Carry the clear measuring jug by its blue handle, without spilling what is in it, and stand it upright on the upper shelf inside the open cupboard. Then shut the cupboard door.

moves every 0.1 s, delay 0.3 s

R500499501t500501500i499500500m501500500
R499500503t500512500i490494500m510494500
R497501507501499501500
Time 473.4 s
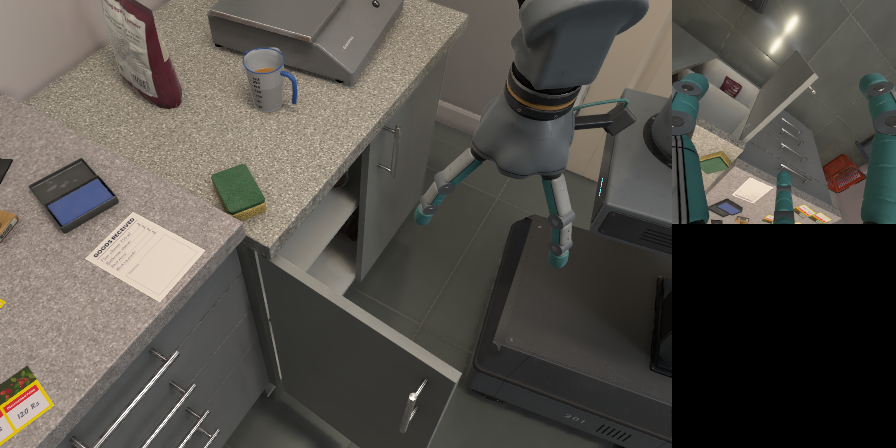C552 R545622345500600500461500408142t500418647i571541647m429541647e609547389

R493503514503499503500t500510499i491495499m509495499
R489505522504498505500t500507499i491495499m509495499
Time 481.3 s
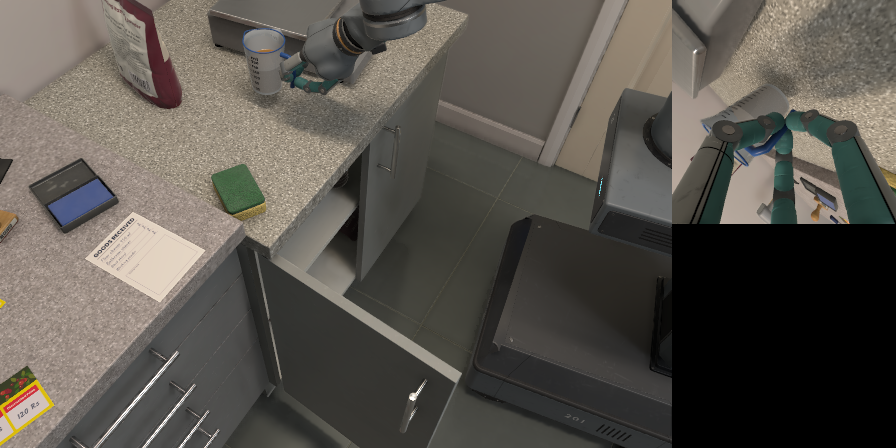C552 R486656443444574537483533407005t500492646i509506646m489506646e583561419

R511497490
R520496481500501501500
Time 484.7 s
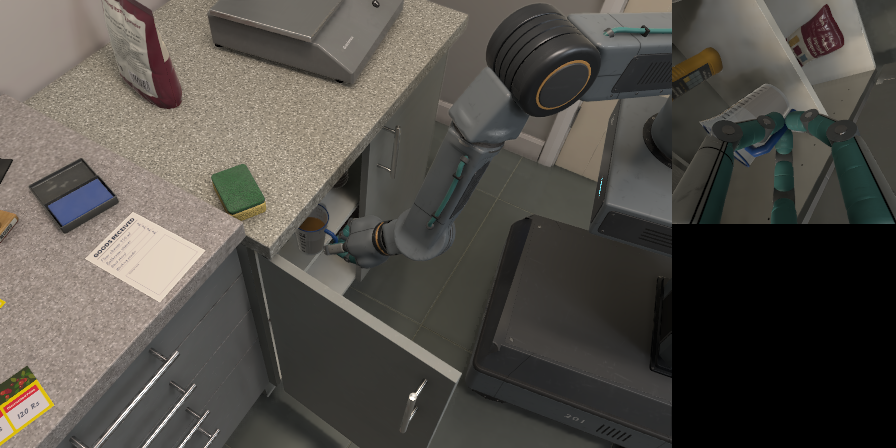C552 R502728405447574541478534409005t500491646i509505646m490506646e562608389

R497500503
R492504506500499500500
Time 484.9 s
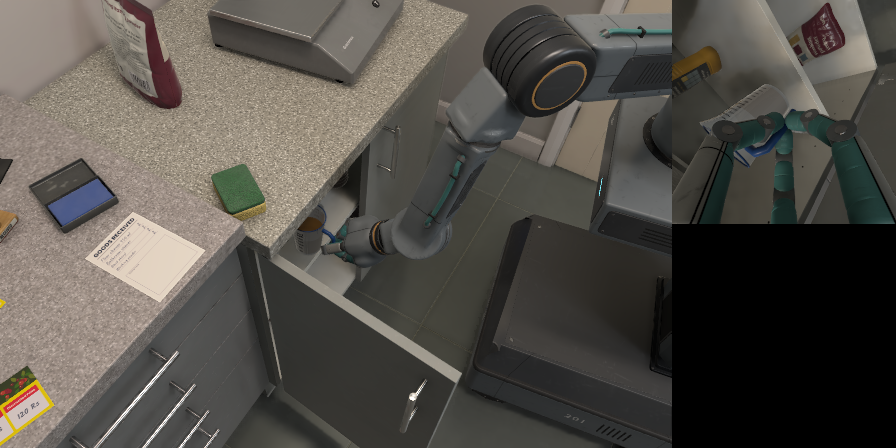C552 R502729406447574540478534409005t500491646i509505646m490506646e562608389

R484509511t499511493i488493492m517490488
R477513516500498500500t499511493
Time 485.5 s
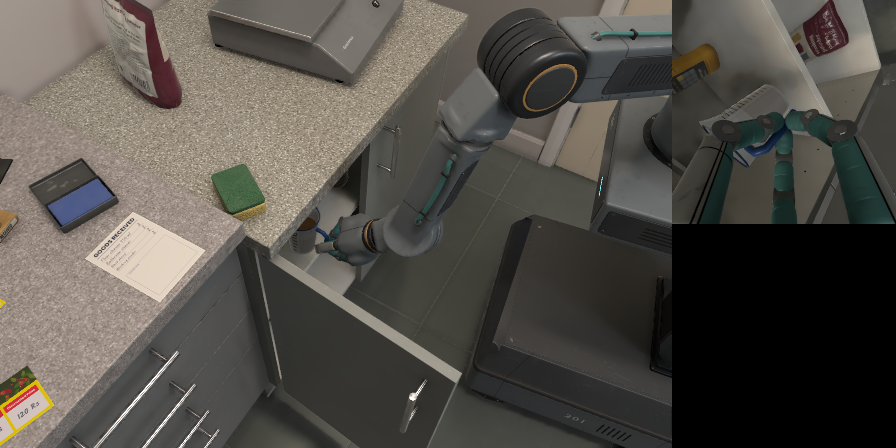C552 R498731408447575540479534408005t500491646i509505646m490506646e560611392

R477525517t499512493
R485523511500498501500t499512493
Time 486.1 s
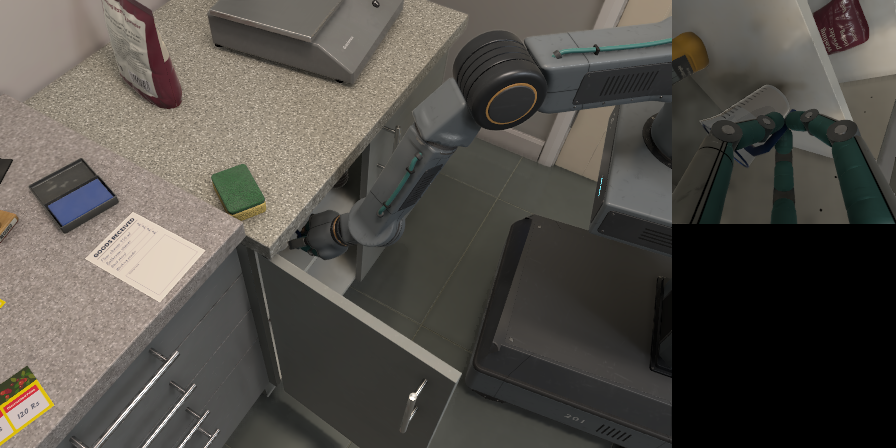C552 R484742418445575537484534407005t500491646i509506646m490506646e556626402

Rt500503499i497498499m504497498
Rt500499500i501501500m499501500
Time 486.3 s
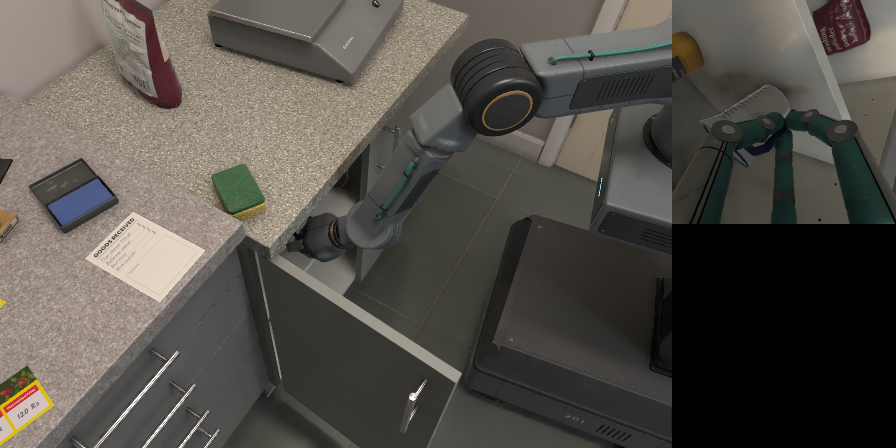C552 R483745419444574537485534407005t500491646i509506646m490506646e556629402

Rt500497500i503502500m497501500
Rt500495500i504503500m496502500
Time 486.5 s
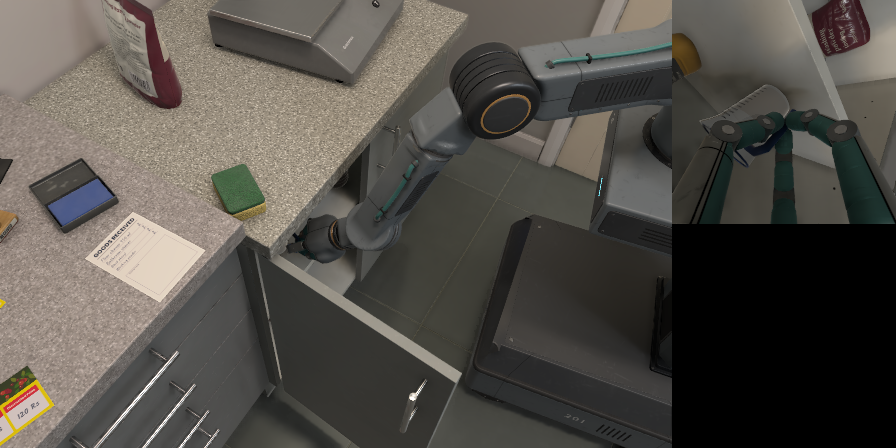C552 R483746419444575536485534407005t500491646i509506646m490506646e556630402

Rt500487499i510506500m490506499
Rt500489500i508504501m493505500
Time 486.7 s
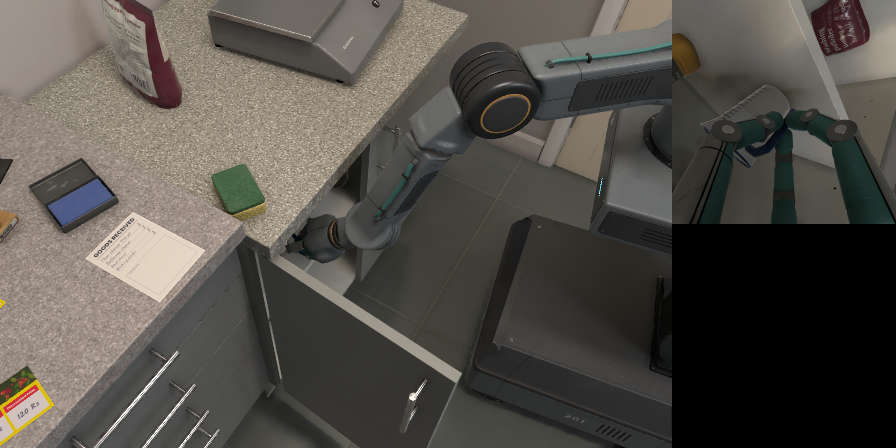C552 R483746419444575536484533407007t500490647i510506646m489506646e556630403

Rt500493500m496503500
R501498500t500494501i506503501m496503501
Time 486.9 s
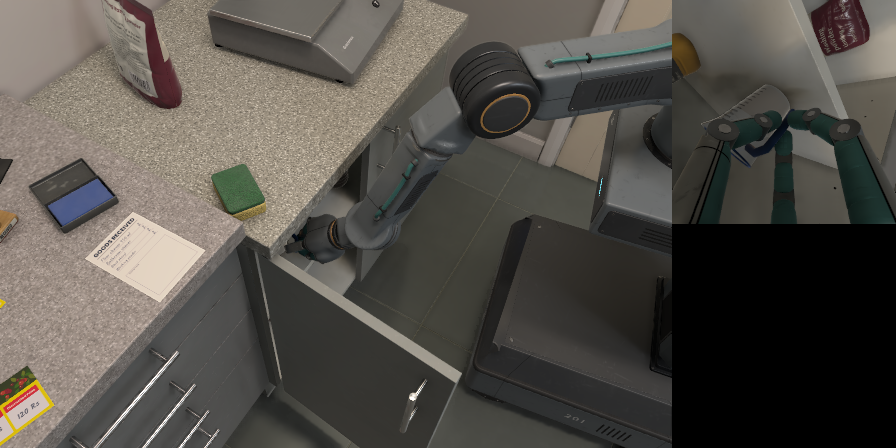C552 R483746419444575536485533407011t500488646i512507646m487507646e556630403

R504496498t500496500
R507492496
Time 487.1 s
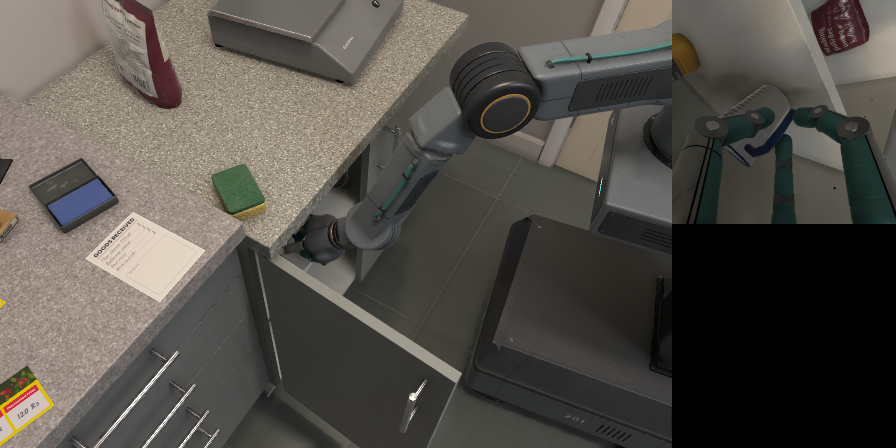C552 R483746419444575536485533407026t500479646i517510646m481511646e556630403

R513485492
R518480489m499500500
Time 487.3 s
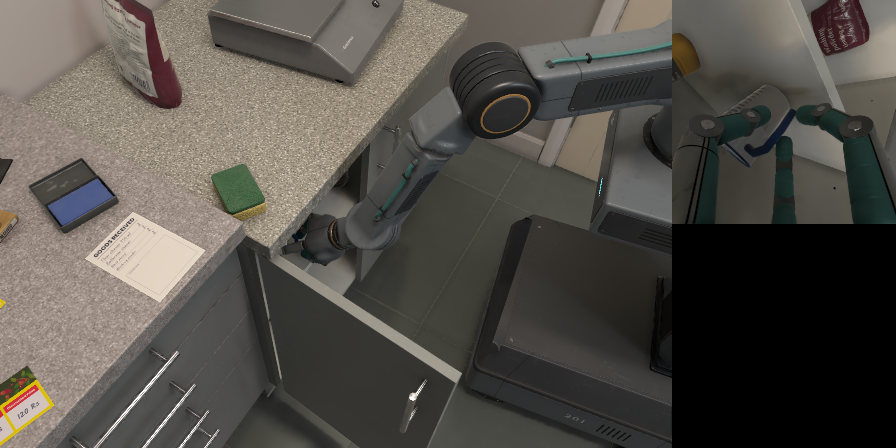C552 R483746419444575536485533407031t500476647i520511647m480512646e556630403

R523475487
R525473485
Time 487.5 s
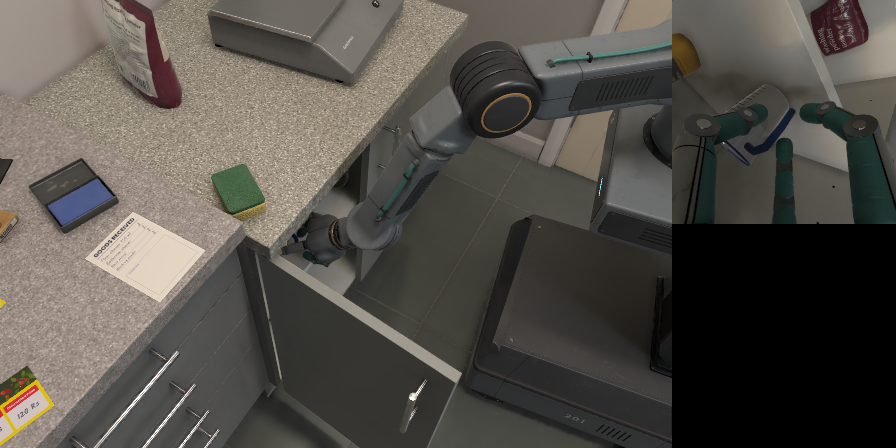C552 R484746418444575536485533407036t500474646i523513647m478513647e556629402

R523476487
R518481491
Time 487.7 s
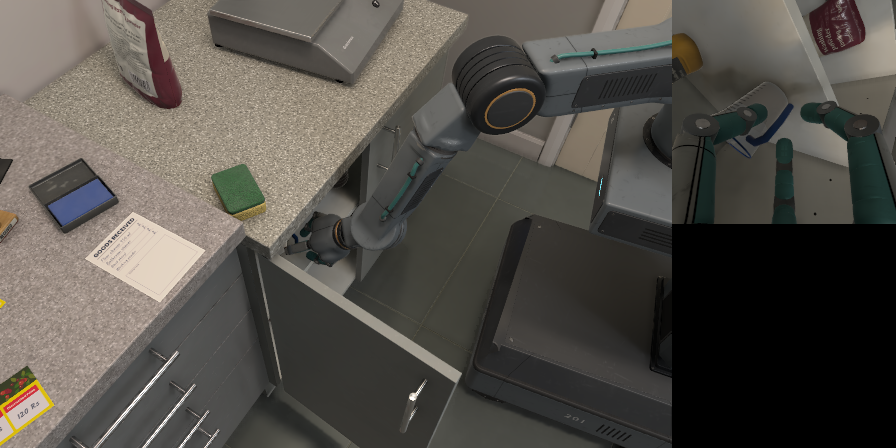C552 R486743417444575536485533407037t500474646i523513647m477514647e556626401

R511488494
hold
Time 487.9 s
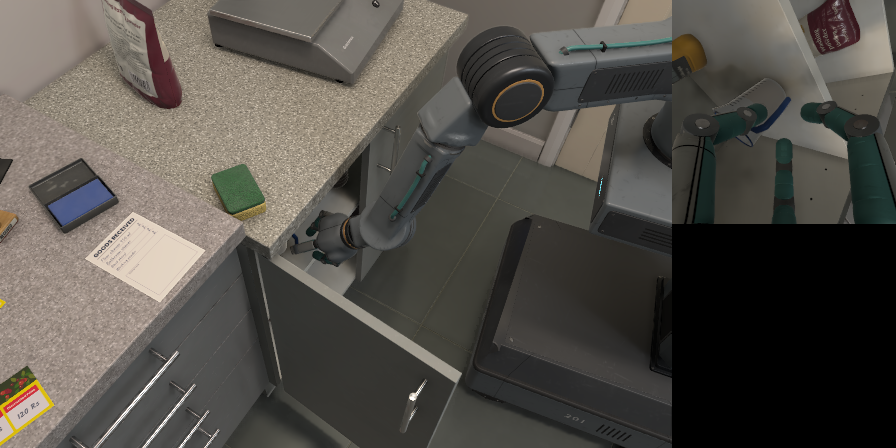C552 R490739414444575536485533407037t500474646i523513647m477513647e557621399

hold
hold
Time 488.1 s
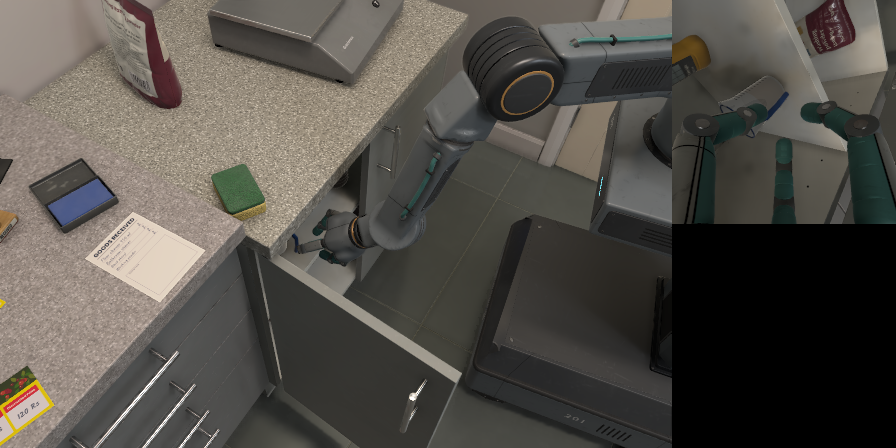C552 R493736412444575536485533407037t500474646i523513647m477513647e558617397

hold
R502492496t500504500i495497499m505497500
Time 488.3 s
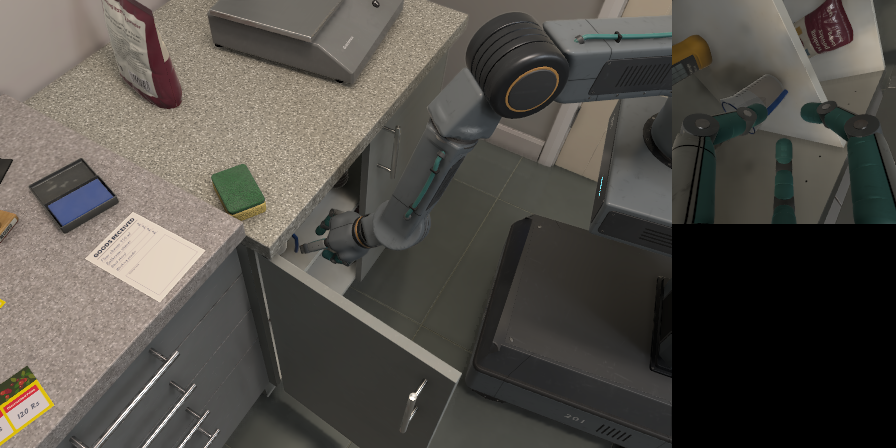C552 R494735412444575536485533407037t500474646i523513647m477513647e559615396

R503484489499501499500
R505471478498501499500t500504500i495497500
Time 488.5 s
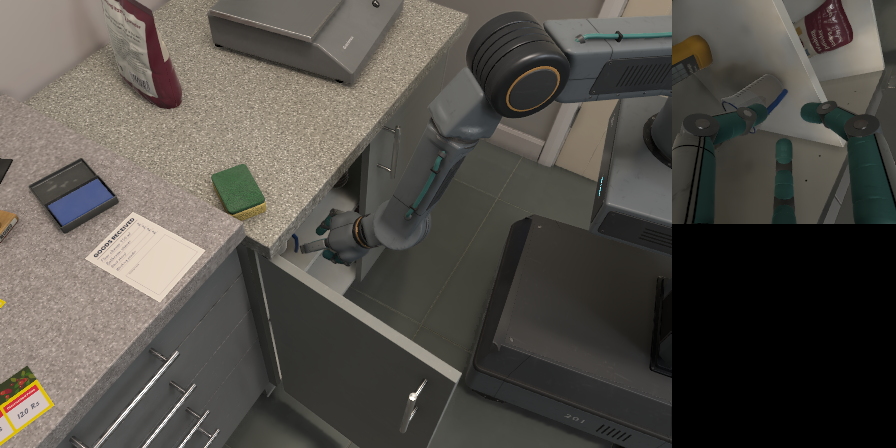C552 R494735411444575536485533407037t500474646i523513647m477513647e559615396

R506459469497501499500t500504500i496498500m505497500
R508449461496501499500t500504500i496498500m505497500
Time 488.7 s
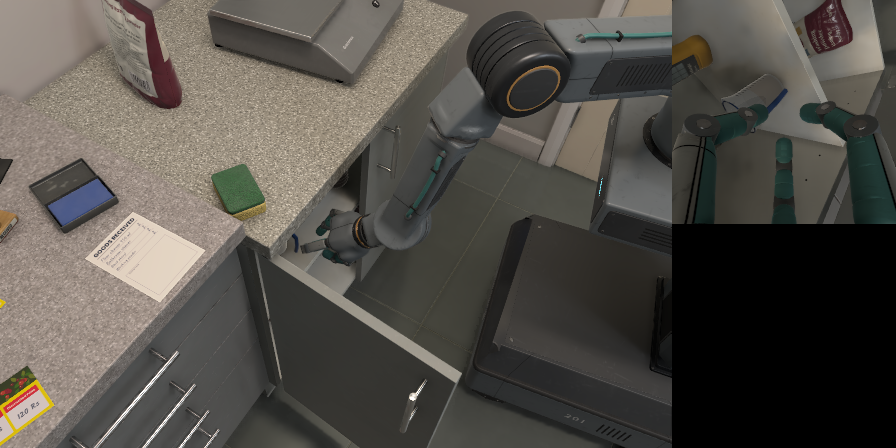C552 R494734411444575536485533407033t500476646i521512647m479512647e559615396

R510443457496501499500t500504500i495497500m505497500
R511440454495500499500t500504500m505497500
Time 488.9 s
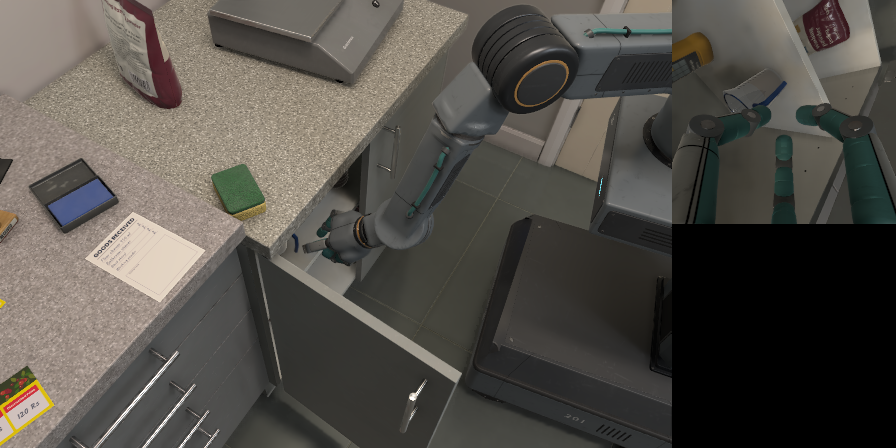C552 R495730408445576536484532407027t500478646i519511647m482511647e560611394

R512439453494500500500t500504500i495497500m505497500
R513439453494500500500t500504501i495497500m505497500
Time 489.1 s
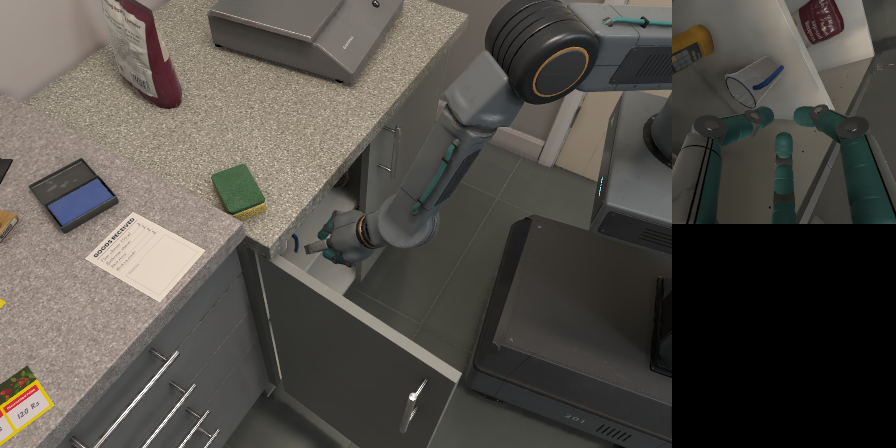C552 R496722402445576534484531406021t500481646i516509647m485509647e562605391

R513439453493500500500t500504501i495497500
R514439453493499500500t500505500
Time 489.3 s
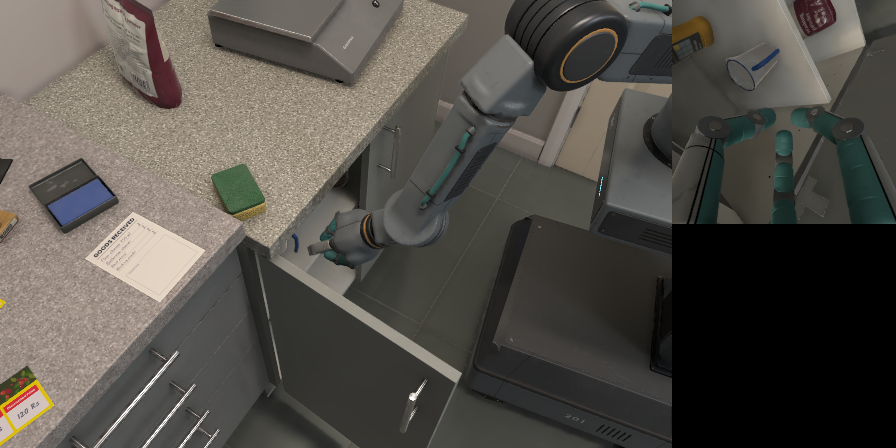C552 R497713394446577533484528406015t500483646i514508647m487507647e566597388

R514440453492499500500t500503498i496498498m504498498
R514442451492499501500t500506497i492495496m508495496
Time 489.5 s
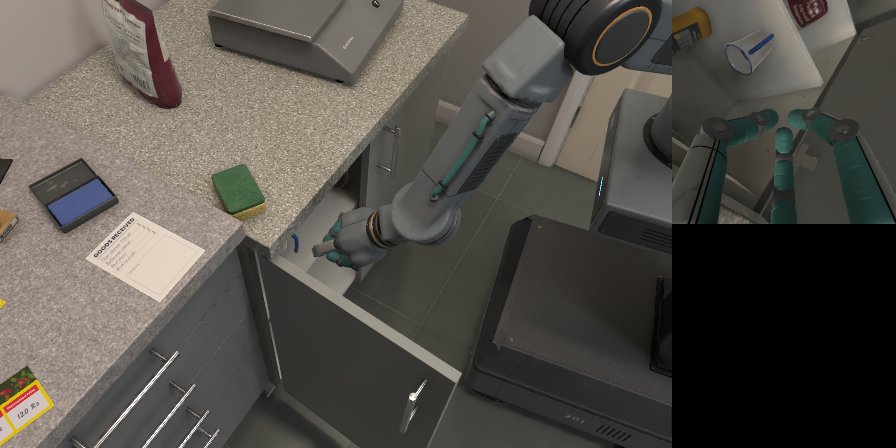C552 R499704387445578530484525405009t500485647i511506647m490506647e570589385

R514446447491499500500t500501500i500501500m499500500
R513455441491498500500i501501501m498501501
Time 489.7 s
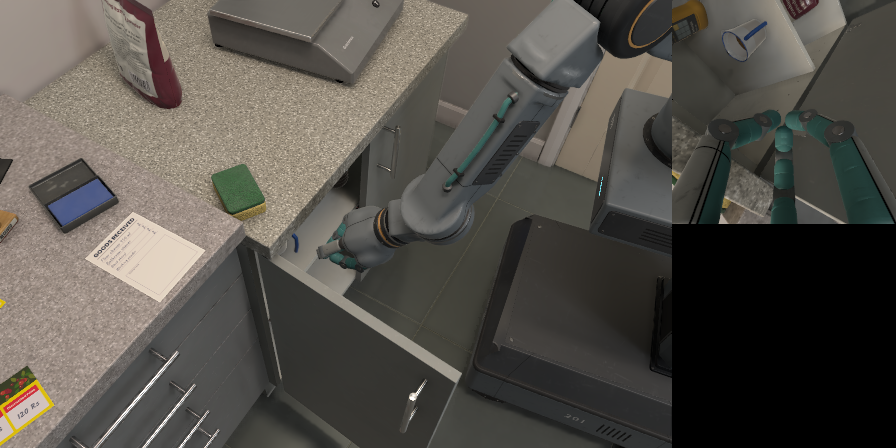C552 R501694380445579527484522404005t500488647i509505647m492505647e575582383

R512467435490498499500t500500501
R510484431490498498500
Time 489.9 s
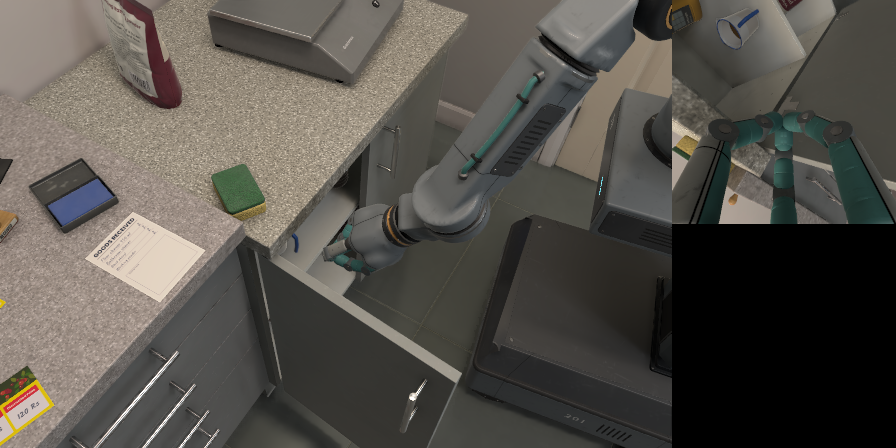C552 R503686372445580523484517403000t500491645i507503646m494503646e580576381

R509500429490498497500
R509517431490498496500
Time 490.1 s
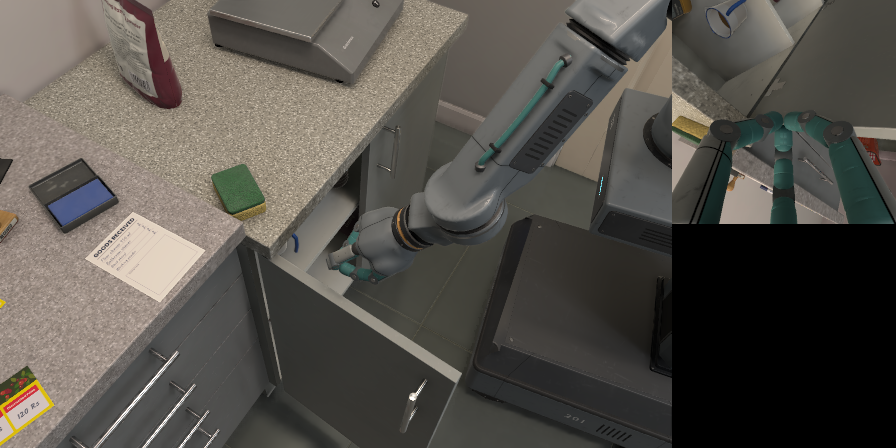C552 R504679363444581519485513402003t500490646i508504646m492504647e585571379

R510529435491498495500
R511537445492498494500
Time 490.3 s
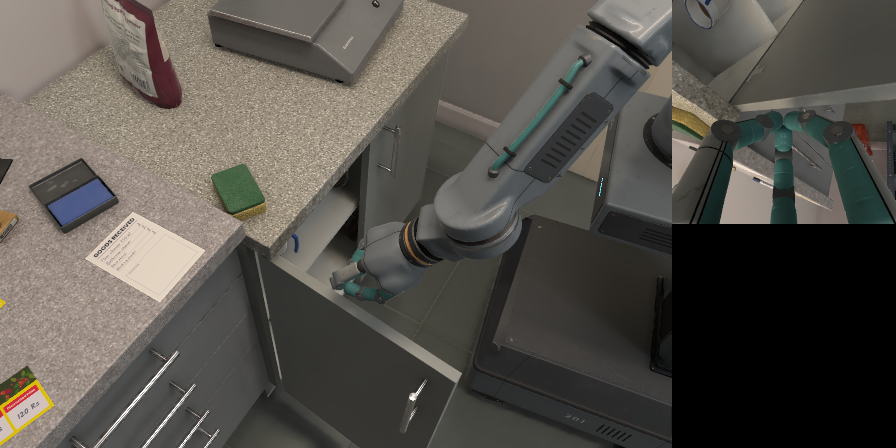C552 R506676352445582514486508401003t500490647i508504647m492504647e588570376

R512539458493498494500
R512532473494499495500
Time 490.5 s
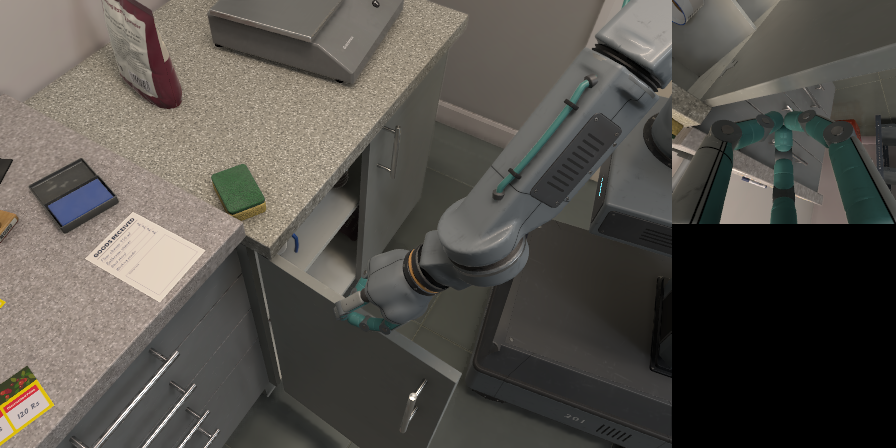C552 R507679341447584510487503401003t500490647i508504647m492504647e588573372

R511522487496500497500
R512512500498501498500
